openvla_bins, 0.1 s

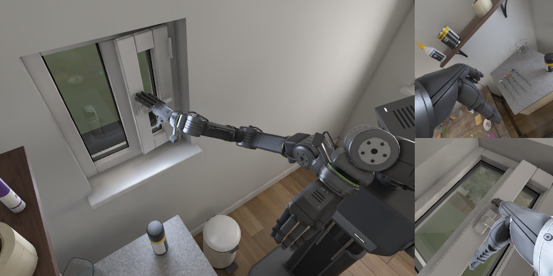R -232 -87 990, -74 13 66, -50 -76 -41, 81, tips 5 -16 100, 23 120 81, 4 130 85, -15 124 79, -33 105 70. L 172 168 505, -2 70 72, 82 -40 40, 81, tips 13 10 103, 18 -89 104, 3 -90 105, -11 -90 102, -24 -88 86. Camera 1120, 2 -70 -72

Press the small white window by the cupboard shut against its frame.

125 125 131 128 129 129 255 128 128 128 128 128 128 127 130 126 128 128 128 128 128 128 128 128 128 128 128 128 255 128 128 128 128 128 128 128 128 128 128 128 128 128 128 128
